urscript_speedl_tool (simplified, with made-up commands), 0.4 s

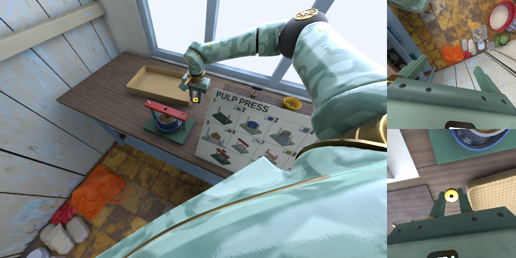R 11 460 456, 1 100 -1, -92 1 39, 29. L -599 227 -122, 0 100 0, -88 0 -47, 110. Base. Head -28 58. Camera 557, 0 85 53, 100 0 0

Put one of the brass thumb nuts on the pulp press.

right: speedl(in_tool([0.117, 0.209, -0.097, 0.00, 0.01, -0.86]), a=5)
right: rq_move(255)
left: speedl(in_tool([0.000, 0.000, 0.000, 0.00, 0.00, 0.00]), a=5)
left: rq_move(0)
set_base([0.000, 0.000, 0.000])
set_head([0.00, 0.00])
